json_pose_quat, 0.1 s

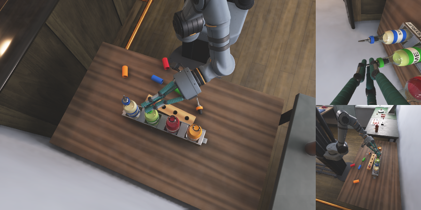R 614 -40 253, 70 -67 -25, -55 -29 -78, 12. Camera 784 140 984, -25 -19 -95, -38 92 -8
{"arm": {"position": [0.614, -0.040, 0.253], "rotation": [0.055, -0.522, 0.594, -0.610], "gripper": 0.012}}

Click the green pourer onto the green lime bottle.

{"arm": {"position": [0.615, -0.040, 0.236], "rotation": [0.047, -0.532, 0.599, -0.596], "gripper": 0.001}}
